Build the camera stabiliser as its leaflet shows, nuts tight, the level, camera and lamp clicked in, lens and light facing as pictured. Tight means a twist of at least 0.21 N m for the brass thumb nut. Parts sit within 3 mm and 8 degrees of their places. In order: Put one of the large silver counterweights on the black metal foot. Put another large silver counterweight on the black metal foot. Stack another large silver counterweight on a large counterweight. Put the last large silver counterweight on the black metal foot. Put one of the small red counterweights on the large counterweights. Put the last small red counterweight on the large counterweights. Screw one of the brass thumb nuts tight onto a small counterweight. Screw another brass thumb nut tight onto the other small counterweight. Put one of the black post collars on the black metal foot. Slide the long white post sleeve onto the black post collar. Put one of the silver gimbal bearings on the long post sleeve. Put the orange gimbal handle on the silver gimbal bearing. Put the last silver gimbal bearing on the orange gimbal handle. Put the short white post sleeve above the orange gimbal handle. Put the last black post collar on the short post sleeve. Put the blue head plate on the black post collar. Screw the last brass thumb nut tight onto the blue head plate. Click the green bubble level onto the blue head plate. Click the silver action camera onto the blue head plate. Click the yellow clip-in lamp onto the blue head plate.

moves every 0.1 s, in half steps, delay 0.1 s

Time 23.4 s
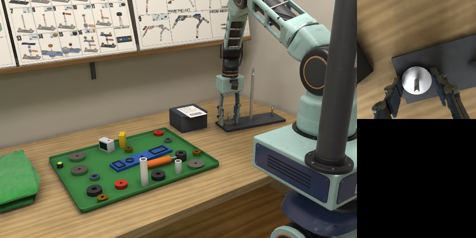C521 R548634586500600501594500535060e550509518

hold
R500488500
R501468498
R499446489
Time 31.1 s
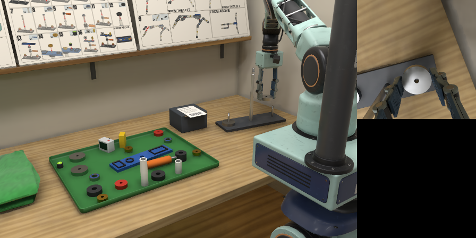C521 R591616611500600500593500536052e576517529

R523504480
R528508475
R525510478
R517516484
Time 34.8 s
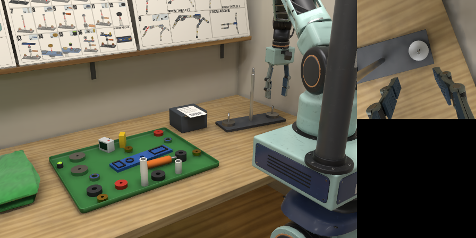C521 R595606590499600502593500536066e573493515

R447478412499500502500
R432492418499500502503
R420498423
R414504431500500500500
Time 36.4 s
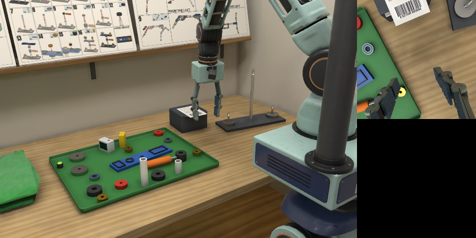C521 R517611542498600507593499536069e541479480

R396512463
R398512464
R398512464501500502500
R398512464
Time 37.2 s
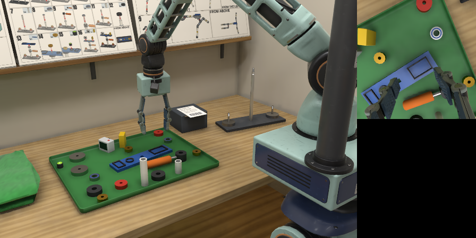C521 R472616527498600509593499537069e519493468

R399512462501500502500e459544478
R401514461e459548478
R402514459
R403514455
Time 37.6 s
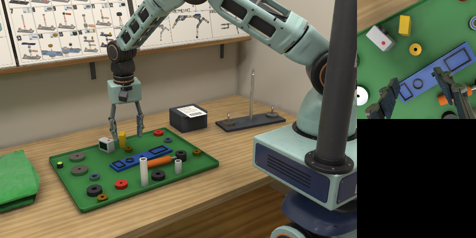C521 R450619518497600509593499536069e510504464

R403518453
R406522452
R409526447
R420528447
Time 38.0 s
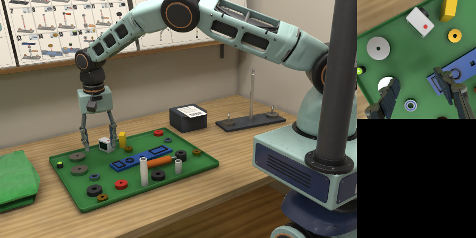C521 R429623508498600509593499536069e501520461

R435532452
R452534465
R473530480
R488522492
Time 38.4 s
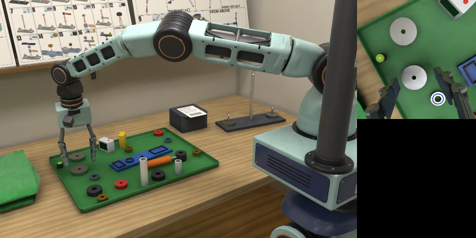C521 R419630500498599510593499536069e498534460

hold
hold
R500498500
hold
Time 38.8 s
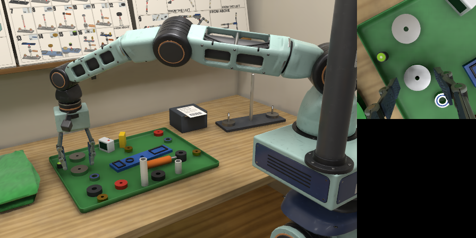C521 R418631500497599510593500536069e497535461

R501506498
R503516497
R503524497
R501520498
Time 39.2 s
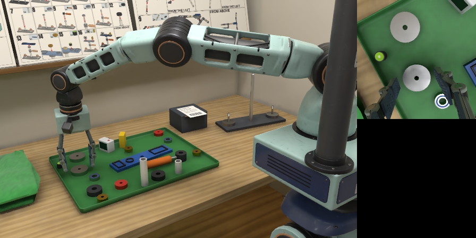C521 R418634499497599509593500536069e497536460

R500514500
hold
hold
R500500500500500500480
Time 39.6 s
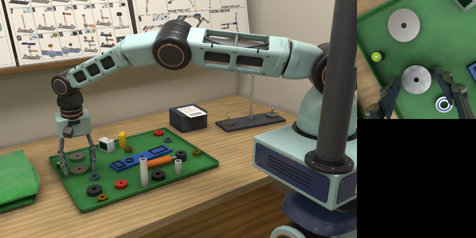C521 R418636499497599509593500536069e497537460

hold
hold
hold
hold
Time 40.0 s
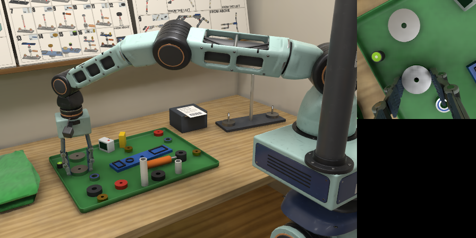C521 R418636499497599509593500536053e497537460

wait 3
R501480502500500500490
R509460505
R529444515
R553442526
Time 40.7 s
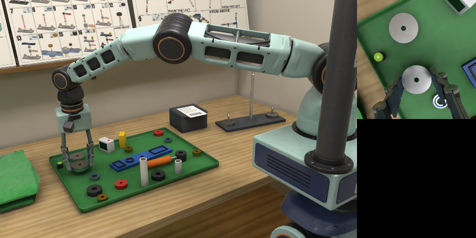C521 R421629501496599510593500537053e499528459

R572448538
R587454544e535410496
R592462548
R592468550
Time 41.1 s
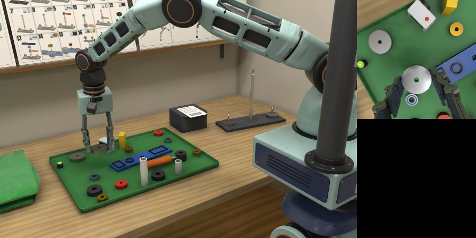C521 R439619509495599509593501537053e506508459

R592474556
R592476556
R594476557
R591478558
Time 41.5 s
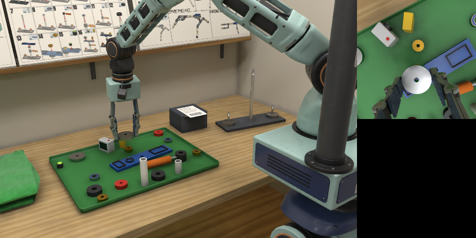C521 R460614521496599509593500537053e515496464

R589480559
R590480562
R590478564
R588480563
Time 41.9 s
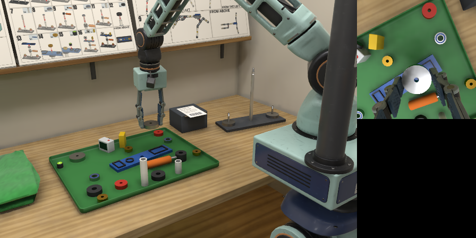C521 R479610534496600509593500537053e525488472

R585480564e533482528
R585480566
R584480568
R584480570
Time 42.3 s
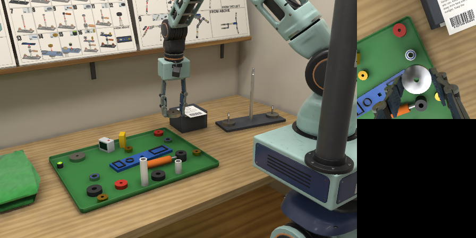C521 R498606549496600509593500537053e533484479

R582482570
R581482572502502499500
R581484573
R578488575
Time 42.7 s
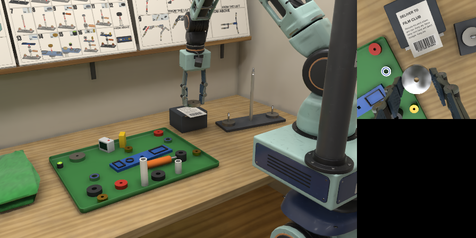C521 R516602564497599510593500536053e541484488

R578496577
R577504579
R574516576e524532555
R567528571e519538556
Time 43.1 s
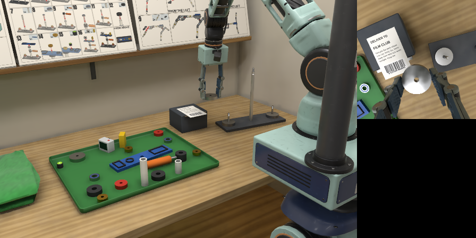C521 R533603581497600509593500536053e547489500

R550542556502500501500e515540550
R534550539e509536542
R518546518
R505532506
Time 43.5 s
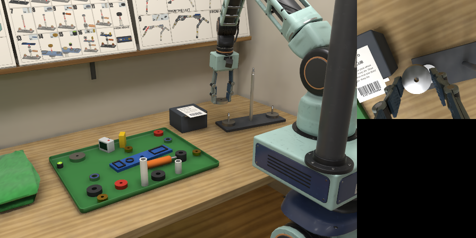C521 R541613590496600509593500536053e549497509

R500516500
hold
hold
hold
R512500493
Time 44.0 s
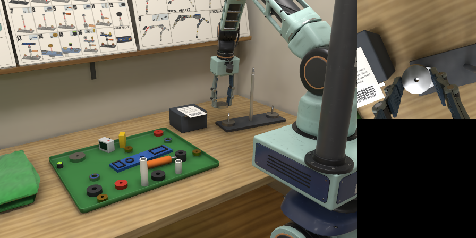C521 R541616590497599510593500536053e549498510

R525504484
R533508480
R530512484
R520514489
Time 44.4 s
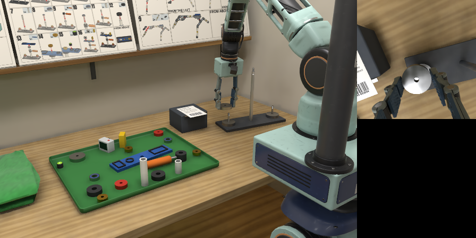C521 R546617587496599510593500536053e552495509

R507516496
R502518499
R501518498501500498500
R499516498502500494500
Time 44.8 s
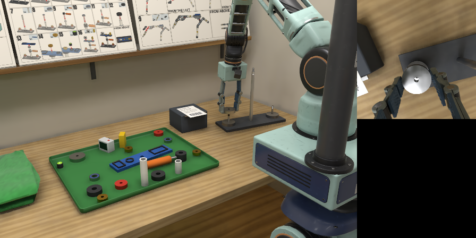C521 R548621586497599510593500536053e552497510

R494514498503500488500
R494514498
R496514499
hold
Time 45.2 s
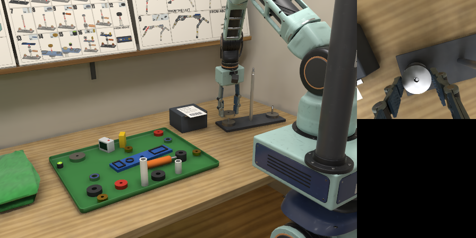C521 R548624586502599512593493536053e547499510

R497502497
hold
R497498497500500500500
hold
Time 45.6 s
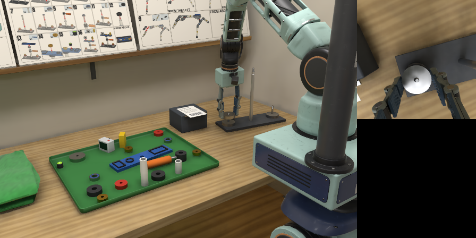C521 R548625586502599512593494536053e547499510

R497500497
R499504498498500506500
R502512499497500510500
R502516499495500509500
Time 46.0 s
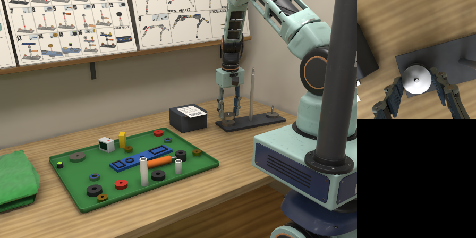C521 R548627586499599511593497536053e550500512

R502516501
R500514500499500502500
R500512500
hold
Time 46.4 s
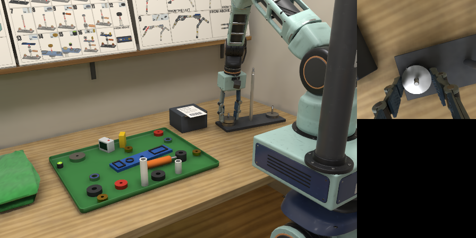C521 R548630586497599510593500536053e551502514

hold
hold
R500500500500500500513
hold
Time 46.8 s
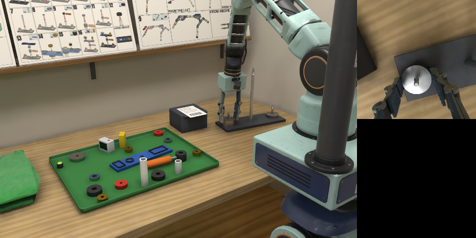C521 R548630586497599510593500536055e551502514

hold
hold
R501488498
R501466498
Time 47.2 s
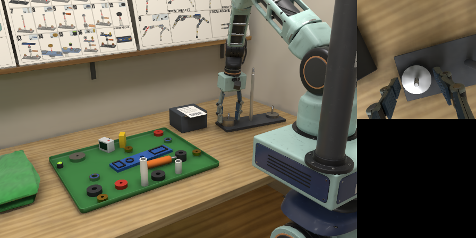C521 R548630586497599510593500536066e551501514

R495442488502498501500
R488430471502496501500
R475430451502494501500
R457442431502490501500
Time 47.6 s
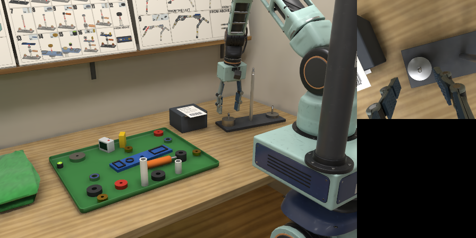C521 R545616580496599511592500538066e552490504

R441458423502488501500
R429472423502488501500e477464437
R418484430501488502503e471478444
R410492438501490502500e470488454
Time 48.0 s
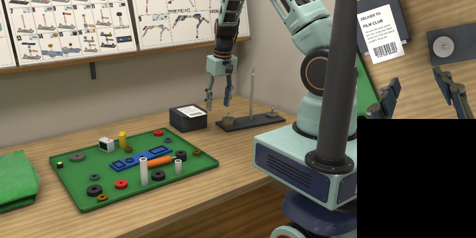C521 R530609564493599513588500547067e548481490

R401498446502490501500e467496463
R399502454502488501500e465504471
R395506461501488502500e461512476
R394508465501490502500
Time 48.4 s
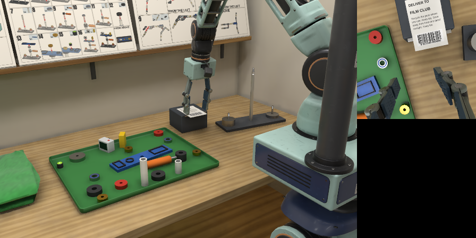C521 R508609553491599515584499554069e540481483

R392508469501490502500
R394506471503488503500
R393506473503490503500
R389506474503490503500
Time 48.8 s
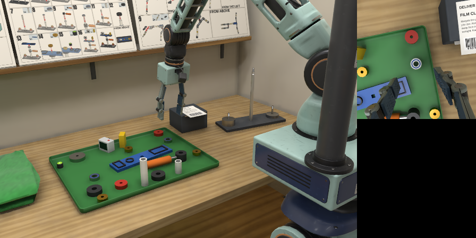C521 R484610547489598516580499560069e530487479

R390508476503490505500
R393508475501490504500
R391508474501490502500
R391508474503490503500
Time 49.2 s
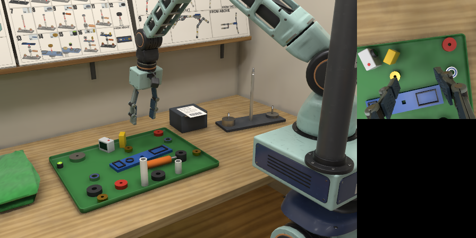C521 R460612542487598516575500566069e520496477

R391510473503490505500
R392510469503490505500e456556485
R395514467503488503500e456562485
R395518461501488502500e457570490
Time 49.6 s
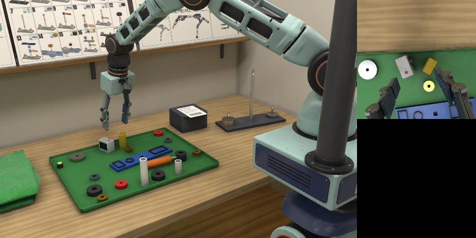C521 R437614535484597517570499572069e510509474

R401526461501490502500
R403536455501490502500
R417544455499490502500
R436550461499492502500
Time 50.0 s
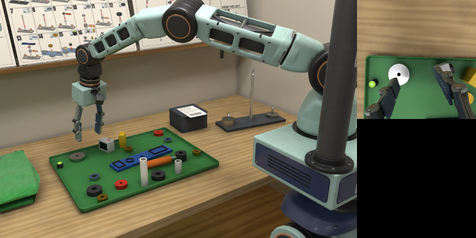C521 R417622526483597515564499577069e502529473

R457550475499494504500
R479542488
R492526498
hold
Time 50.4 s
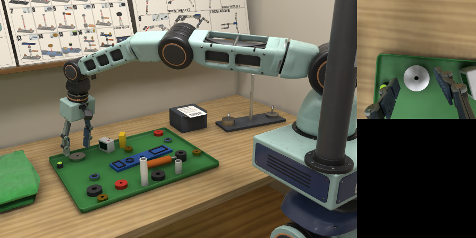C521 R411630523482597515562500578069e500541474

hold
hold
R500500500
R498506499
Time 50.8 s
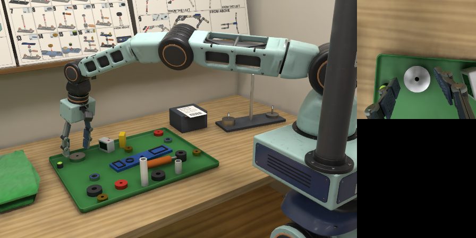C521 R411631523481597515562501578069e500540474

R498518499
R500524500
R500522500
R500514500
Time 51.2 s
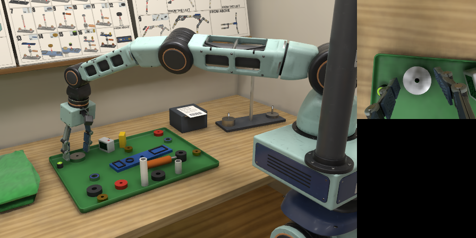C521 R411635522481597515562501578069e500544475

hold
R500502500
R500500500500500500480
hold
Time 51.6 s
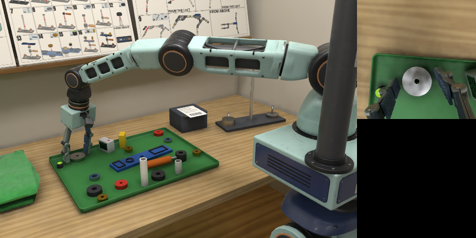C521 R410636522481597515562501578067e500544475

R500500500
hold
hold
hold
R502480501500500500490
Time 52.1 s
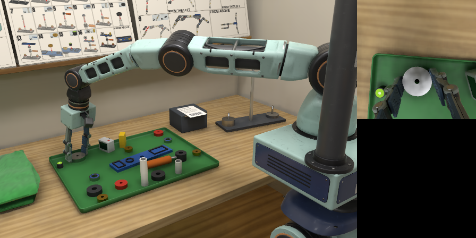C521 R410636522481597515562500578052e500544475

R505456504500500500490
R520434510502500501490
R542430519
R567434528500502500500
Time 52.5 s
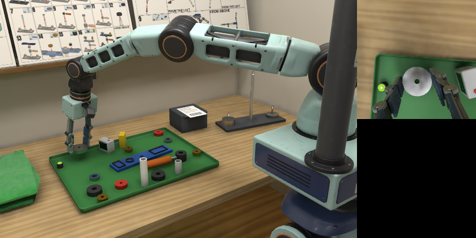C521 R415624525481597515562500578052e502529473

R586448533
R597462532499502498500
R601470532501504498500
R603476532e543428502
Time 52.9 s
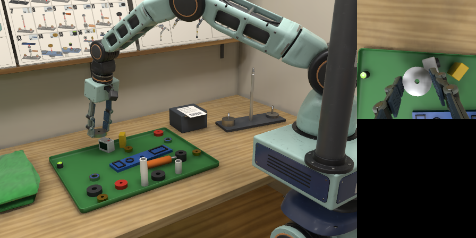C521 R435615532480597516564500577052e511507473

R606482531499502498500
R606486531499502498500
R604490528
R605490526501502498500
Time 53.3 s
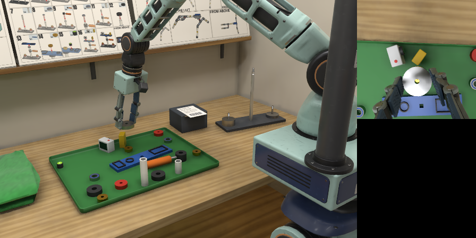C521 R458612538481597516565501576052e522493476

R607492527
R609492527499502498500
R605492526499502498500
R605490526499502498500
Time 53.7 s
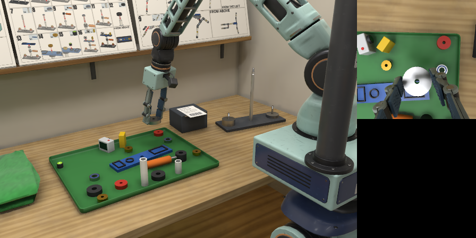C521 R481611543481597516566500576052e534484480

R605492526
R605492526500502500500
R607492527500504500500
R609490527
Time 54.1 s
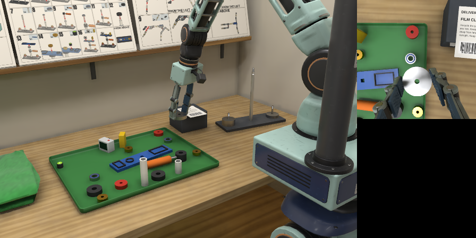C521 R504609549481597516567500574052e548478484

R606492529e548484514
R602492530e544488513
R604492530501502498500e549490516
R605492533501504498500
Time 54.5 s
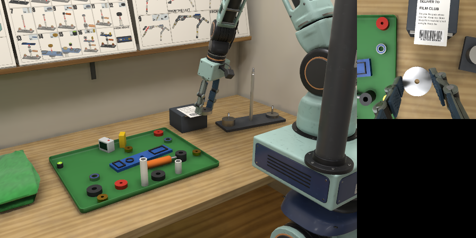C521 R527607555482597516567500574052e559474488

R603492534
R601492538
R603492540500502500500
R600492542
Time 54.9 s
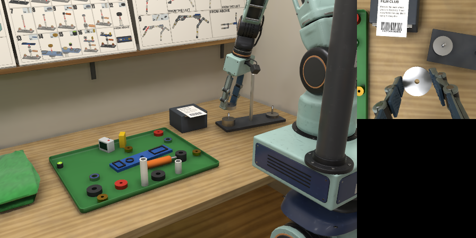C521 R550606563482597516569501573052e570474492

R599492546501502498500
R596492549501504498500
R593494554
R588494561
